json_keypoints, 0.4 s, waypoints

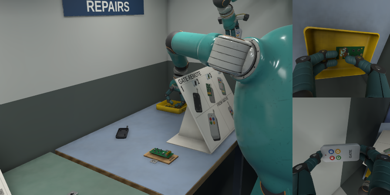R 389 -117 387, 32 -65 -69, -44 54 -72, 89, tips 0 -55 146, 12 51 146, -12 51 146. L 615 78 22, 16 9 -98, 85 49 19, 16, tips 0 17 130, 12 -16 130, -12 -16 131. Base. Camera -603 813 486, 87 -41 -28, -43 -90 -3
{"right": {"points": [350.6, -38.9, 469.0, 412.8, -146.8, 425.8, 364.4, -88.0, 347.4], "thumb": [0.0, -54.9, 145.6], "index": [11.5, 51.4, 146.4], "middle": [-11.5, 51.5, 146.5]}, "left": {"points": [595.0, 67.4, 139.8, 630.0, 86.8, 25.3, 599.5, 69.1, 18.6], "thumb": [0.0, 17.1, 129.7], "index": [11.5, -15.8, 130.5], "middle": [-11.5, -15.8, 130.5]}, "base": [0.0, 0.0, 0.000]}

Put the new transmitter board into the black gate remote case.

{"right": {"points": [350.6, -38.6, 469.0, 409.5, -142.5, 420.4, 367.8, -91.8, 352.8], "thumb": [0.0, -16.0, 141.5], "index": [11.5, 21.6, 143.5], "middle": [-11.5, 21.7, 143.5]}, "left": {"points": [581.8, 64.8, 180.6, 617.5, 84.7, 66.2, 585.5, 66.2, 59.2], "thumb": [0.0, 17.7, 129.7], "index": [11.5, -17.0, 130.4], "middle": [-11.5, -17.0, 130.5]}, "base": [-0.1, 0.1, 0.000]}
